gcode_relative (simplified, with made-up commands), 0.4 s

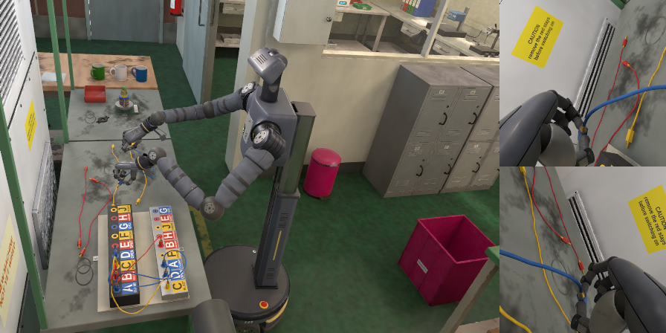R 659 -217 83, 36 -19 -91, 75 64 17, 2, tips 18 34 106, 22 57 108, 6 45 62, -10 43 56, -22 42 51. L 647 132 140, 34 22 -91, -85 49 -21, 3, tips 18 -34 107, 18 -57 108, 6 -45 62, -10 -43 56, -22 -42 51. Base. Camera 430 1573 1237, -18 -81 -55, -98 12 14

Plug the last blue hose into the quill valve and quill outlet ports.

T1 G91 G1 X-34.7 Y85.0 Z20.9 A10.6 B8.0 C-1.9 S0.0
T2 G91 G1 X1.0 Y35.5 Z24.3 A-12.7 B6.6 C0.0 S0.0
